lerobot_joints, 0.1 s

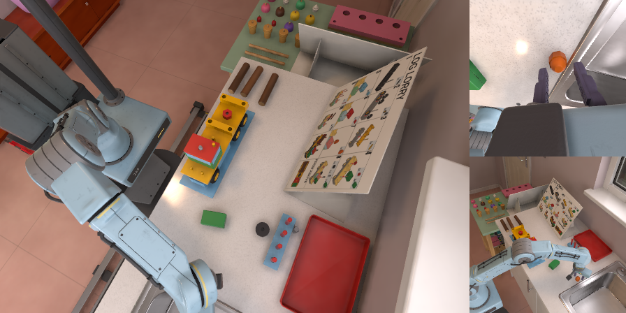R joints 28 44 10 74 -28 74 -68, 627 -239 41, 0 1 -100, 48 -87 0, 37. Torso joints 483. Base. Camera 709 -151 769, -21 32 -92, 90 42 -6
{"j1.pos": 28.3, "j2.pos": 44.4, "j3.pos": 9.7, "j4.pos": 73.6, "j5.pos": -27.8, "j6.pos": 73.7, "j7.pos": -67.5, "grip.pos": 51, "t1.pos": 483.4, "forward.pos": 0.0, "left.pos": 0.0, "turn_left.pos": 0.0}

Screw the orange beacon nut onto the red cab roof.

{"j1.pos": 28.3, "j2.pos": 45.6, "j3.pos": 9.7, "j4.pos": 74.9, "j5.pos": -27.1, "j6.pos": 70.7, "j7.pos": -66.2, "grip.pos": 51, "t1.pos": 483.4, "forward.pos": 0.0, "left.pos": -0.1, "turn_left.pos": 0.0}
